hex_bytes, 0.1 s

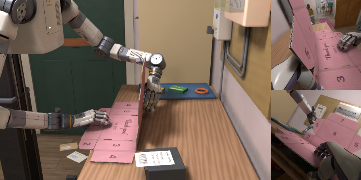R -166 570 1124, 62 72 31, 72 -68 15, 58, tips 15 10 124, 21 83 125, 4 83 125, -13 83 121, -28 86 110. L 25 504 1230, -43 90 -7, -15 0 99, 96, tips 15 13 123, 21 -111 122, 4 -106 125, -13 -106 122, -27 -102 104. Base. Camera 1331, -1 34 94, 100 2 0

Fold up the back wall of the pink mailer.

8008008008008008008CC80080080080080080080080080080080080080080080081D81A80686A83173B000800800800800800800800800800800800800800800800800800800
